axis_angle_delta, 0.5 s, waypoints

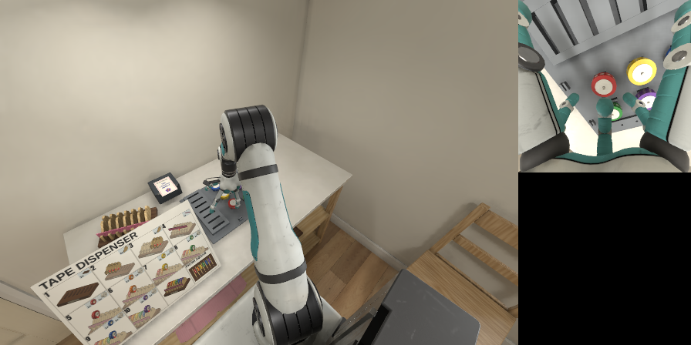R 565 -203 854, 2 6 -100, 22 -97 -5, 103, tips 0 -119 127, 112 -37 129, 24 33 147, 11 -15 96, -53 -17 152. Base. Camera 4 129 1599, 54 -50 -68, -67 -74 0

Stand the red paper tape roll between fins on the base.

position: -0.3 0.1 -1.6; rotation: 0.36 0.04 -0.93 0.6; gripper: 10.4; thumb: 0.0 0.1 0.0; index: 0.0 0.0 -0.1; middle: 0.0 0.0 0.0; ring: 0.1 -0.1 -0.3; little: 0.7 0.2 -0.2
